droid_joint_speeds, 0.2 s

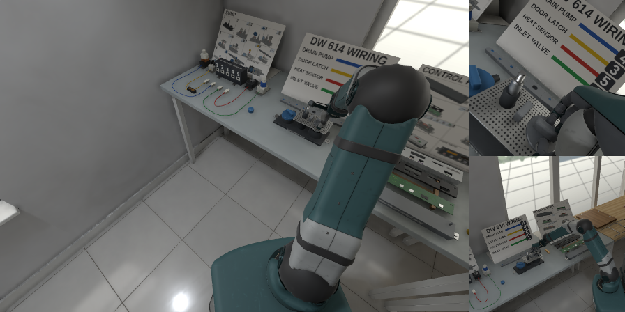R joints 34 28 102 12 12, 578 -319 70, 9 10 -99, 73 -69 0, 13, tips 17 26 106, 18 64 108, 6 43 75. Torso joints 492. Base. Camera 15 159 657, 61 -11 -78, -18 -98 0

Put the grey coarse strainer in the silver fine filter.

[0.01, -0.02, 0.10, -0.14, 0.45, 0.92, 0.002, 0.005, 0.001, 0.004, -0.015, 0.000, 0.000, 0.000, 0.000, 0.000, 0.000, 0.000, 0.00]
